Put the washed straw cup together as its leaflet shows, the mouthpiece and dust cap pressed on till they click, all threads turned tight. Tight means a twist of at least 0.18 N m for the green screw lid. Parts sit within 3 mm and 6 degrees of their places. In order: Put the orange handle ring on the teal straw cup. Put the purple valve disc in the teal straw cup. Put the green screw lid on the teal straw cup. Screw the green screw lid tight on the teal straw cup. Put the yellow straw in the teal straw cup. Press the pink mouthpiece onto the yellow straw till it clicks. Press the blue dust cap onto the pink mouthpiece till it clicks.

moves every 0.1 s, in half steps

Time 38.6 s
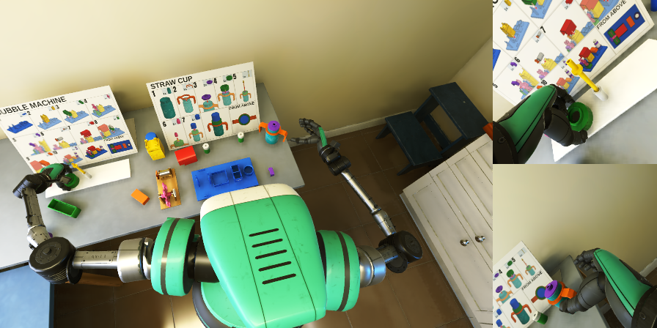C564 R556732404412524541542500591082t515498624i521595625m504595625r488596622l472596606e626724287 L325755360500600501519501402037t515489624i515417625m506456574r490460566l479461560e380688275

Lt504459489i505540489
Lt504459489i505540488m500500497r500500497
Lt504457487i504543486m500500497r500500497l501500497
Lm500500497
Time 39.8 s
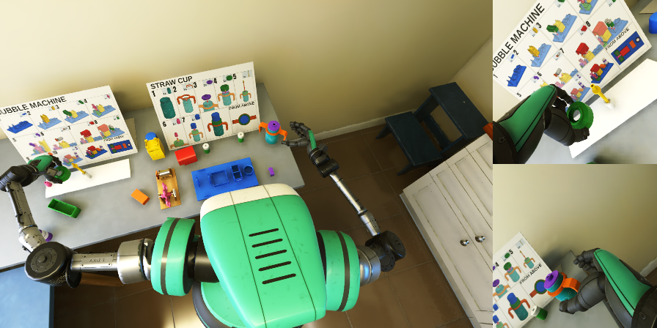C564 R547741406412524541542500591082t515498624i521595625m504595625r488596622l472596606e617735289 L325736360500600501518501402035t519487624i513419625m506456564r490459557l479460552e381685272

R458536517500502500500 L521388506t497480497i503520497r500498499l500499499e500496498
R464530516 L551402514500502500500t500470494i505530494
R468524513 L580428521t502464491i506536490
R472520513 L602460523500502500500t502464491i505536490l500499500
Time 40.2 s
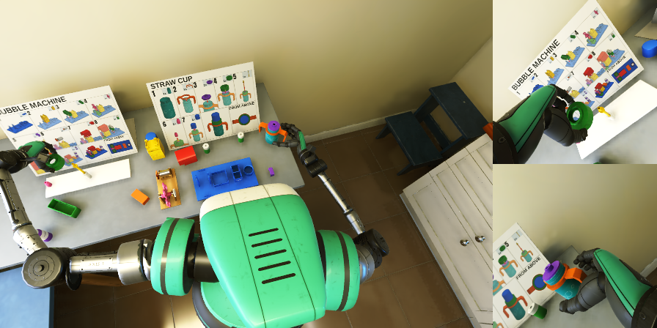C564 R540747409412524541542500591082t515498624i521595625m504595625r488596622l472596606e609742292 L332717362500600501517501401035t516487624i515419625m506455563r490457556l478459551e381684270

R472518513t500502500i500499500r500496500l500497501 L614484527500502498500t502464491i503537490
R472518513t500511501i500494501m500497500 L617496529i502536490
R479512510t500502500i500498500m500498500r500499500l500499500 L619500531500502498500t502466492i503533492
R489504505t500507501i500496501m500498500r500499500l500499500 L619500529t502470494i505529494
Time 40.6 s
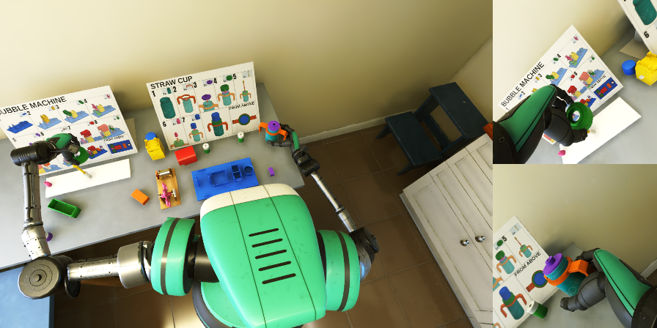C564 R534751412412524541542500591073t515504625i521591626m504594625r488592622l472594607e604745294 L358714368499600500516500401034t516487624i513420625m506455563r490457556l478458551e382682265

Rt501520499i499489500m500494500 L619498529502502498500t501474495i504525495e500500504
Rt500503500i500499500m500499500l500500501 L620498527t501477496i504522496e497506512
R500500500t500511499i500495500m500496500 L620498527500504498500t500479497i503520497
Rt499486499i500507499m500501500l501498501 L617498529
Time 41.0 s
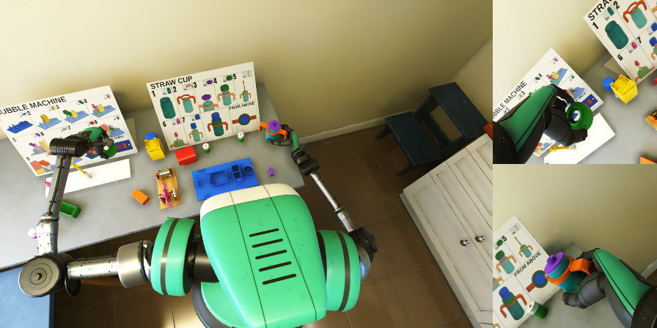C564 R533751412412524541543500591061t515513625i521587626m504591625r488592622l472594607e603745294 L382714374500600501515501401035t516487624i515419625m506455563r490457556l478458551e382682267

Rt500489499i500504499l500499500 L617502529t500477496i502522496
L619500529500502498500t501472495i502526495
Rt500496500 L620498527t502468493i503530493
Rl500501500 L620498527t503467492i504532492
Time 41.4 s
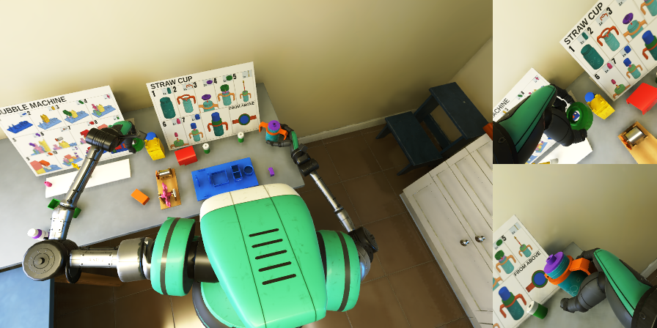C564 R533751412412524541543500591074t515502624i521591625m504591625r488592622l472592608e603745294 L405714380500600500514500401035t515487624i515420625m506455563r490457556l478458551e381683277

L619498529502502500500
L619498529t503468493
L620498527500502498500i502531493
L620500527
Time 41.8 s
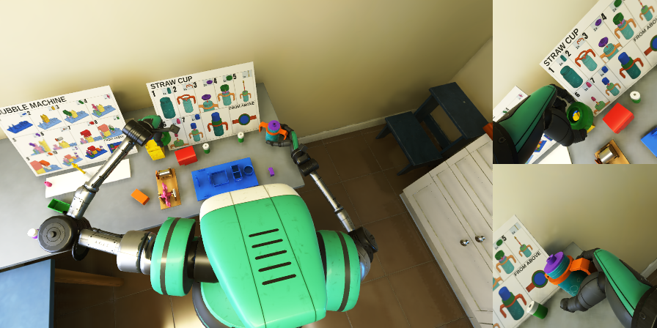C564 R533751412412524541543500590074t515502625i521591625m504591625r488592622l472593608e603745294 L429714386500600501513501401034t515487624i517420625m506455563r490457556l478458551e382687295

L620500527500502500500t503471494i501528494
L620500527t503473495i502527495e546520608
L620498527500502500500t503474495i502525495e557514605
L620498527t502475496i502524496e567510602
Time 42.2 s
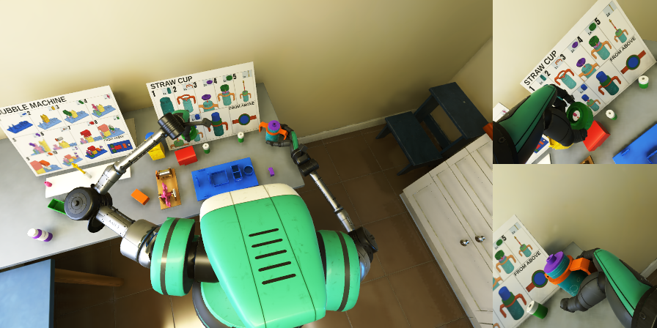C564 R533751412412524541543500591074t515502625i521591625m504591625r488592622l472593608e603745294 L453714391500600501512501401035t516487624i515419625m506455563r490457556l478458551e391692317

L620500525502502500500t502476496e574508595
L618500525502502500500
L618498525
L618498527500502500500t501473495i503526495
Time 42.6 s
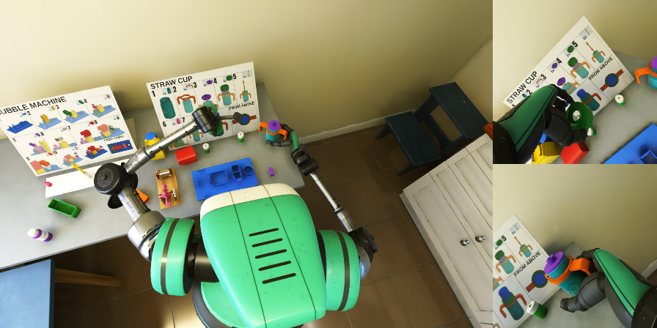C564 R533751412412524541543500590074t515502625i521591625m504591625r488592622l472593608e603745294 L476714397500600501511501401035t516487624i514419625m506455563r490457556l478458551e407693335

L618500525t502471494i504529494
L618500525502502500500t502470493i504530493e599490553
L618500525e602486546
L618498527502502498500t502469493e604484538
